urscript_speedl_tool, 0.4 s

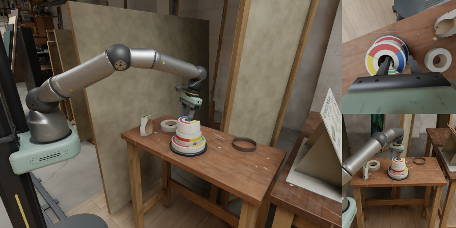R 67 363 880, -26 96 -8, -55 -8 83, 50. Base. Camera 502, 0 36 93, 100 0 0

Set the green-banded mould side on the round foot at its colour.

speedl(in_tool([0.083, 0.128, -0.052, 0.04, -0.13, -0.15]), a=5)
rq_move(131)
set_base([0.000, 0.000, 0.000])
